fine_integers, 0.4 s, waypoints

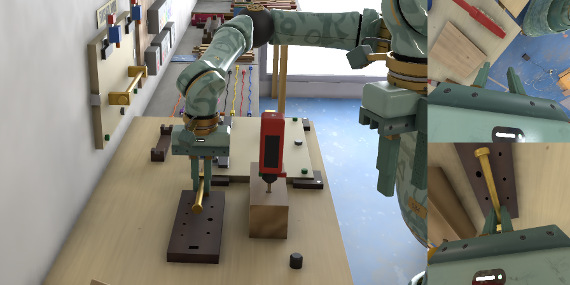R 554 -151 54, 0 0 -100, 94 -35 0, 10. L 439 341 278, 0 0 -100, -100 -9 1, 38. Base. Camera 837 896 593, -26 -89 -38, -96 28 0
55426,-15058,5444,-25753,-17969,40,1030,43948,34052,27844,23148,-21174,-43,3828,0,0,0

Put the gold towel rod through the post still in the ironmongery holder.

55379,-15023,5387,-25764,-17976,29,4631,43969,34053,27856,23150,-21176,-42,3829,-1,9,4
